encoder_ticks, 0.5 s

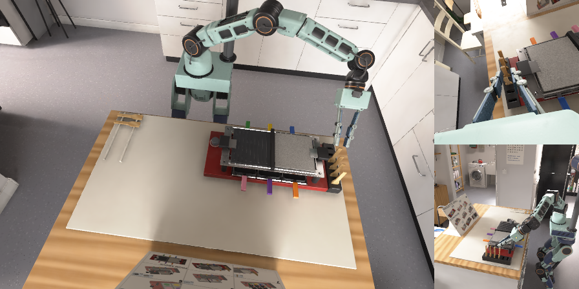R joints -66 51 8 55 -53 69 89, 448 603 167, 70 -2 -71, -2 -100 1, 24. Torso joints 353. Base. Camera 1040 194 892, -57 -4 -82, -13 99 4
1294,2631,2141,2668,1440,2828,3065,24,353,0,0,2048

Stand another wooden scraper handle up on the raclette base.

1396,2463,2164,2875,1573,2844,3092,24,353,0,0,2048
